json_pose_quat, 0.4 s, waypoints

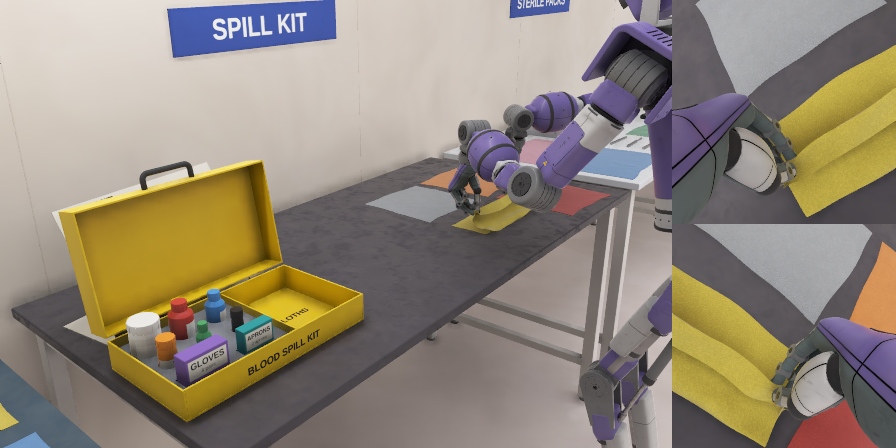R 456 -112 58, -49 0 -87, 87 0 -49, 0, tips 16 44 122, 23 56 124, 6 54 124, -10 43 56. L 458 100 58, -49 1 -87, -87 0 49, 0, tips 17 -45 122, 24 -57 124, 6 -54 123, -10 -43 55. Base. Camera -406 1584 649, 64 -68 -35, -74 -68 -4
{"right": {"position": [0.456, -0.112, 0.058], "rotation": [0.180, -0.685, -0.683, 0.179], "gripper": 0.000, "thumb": [0.016, 0.044, 0.122], "index": [0.023, 0.056, 0.124], "middle": [0.006, 0.054, 0.124], "ring": [-0.010, 0.043, 0.056]}, "left": {"position": [0.458, 0.100, 0.058], "rotation": [0.178, 0.682, -0.686, -0.181], "gripper": 0.000, "thumb": [0.017, -0.045, 0.122], "index": [0.024, -0.057, 0.124], "middle": [0.006, -0.054, 0.123], "ring": [-0.010, -0.043, 0.055]}, "base": [0.000, 0.000, 0.000]}

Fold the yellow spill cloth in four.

{"right": {"position": [0.472, -0.112, 0.035], "rotation": [0.214, -0.675, -0.673, 0.215], "thumb": [0.019, 0.065, 0.111], "index": [0.021, 0.044, 0.119], "middle": [0.005, 0.045, 0.119]}, "left": {"position": [0.474, 0.100, 0.036], "rotation": [0.214, 0.673, -0.676, -0.212], "thumb": [0.019, -0.066, 0.111], "index": [0.021, -0.045, 0.119], "middle": [0.005, -0.046, 0.119]}}
